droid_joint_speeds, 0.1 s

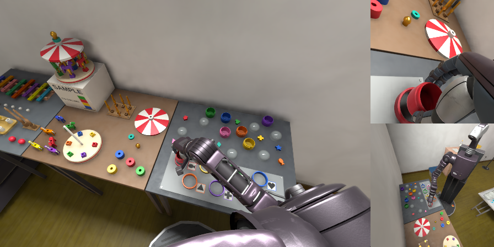R joints -3 22 -21 119 11 -71 15, 400 -112 59, 0 0 -100, 96 26 0, 40, tips 14 11 104, 20 63 105, 5 65 105, -9 36 47, -18 35 43. Torso joints 717. Base. Head -20 54. Camera 118 -27 678, 55 -20 -81, -34 -94 0

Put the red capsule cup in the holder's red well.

[-0.06, -0.03, -0.03, -0.26, -0.06, 0.30, -0.03, 0.69, 0.000, 0.000, 0.000, 0.000, 0.000, 0.000, 0.000, 0.000, 0.000, 0.000, 0.000, 0.000, 0.000, 0.000, 0.000, 0.000, 0.000, 0.000, 0.00, 0.00, 0.00]
